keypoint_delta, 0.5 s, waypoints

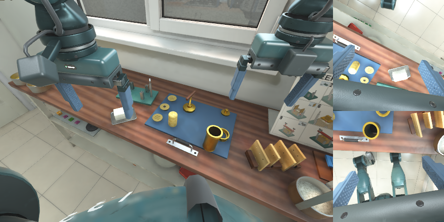R 211 197 245, 0 100 0, 98 0 -19, 110. L -138 206 217, 0 100 0, -98 0 18, 110. Base. Camera 514, 0 70 71, 100 0 0

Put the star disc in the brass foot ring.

R500500500 L500500500 B558574493
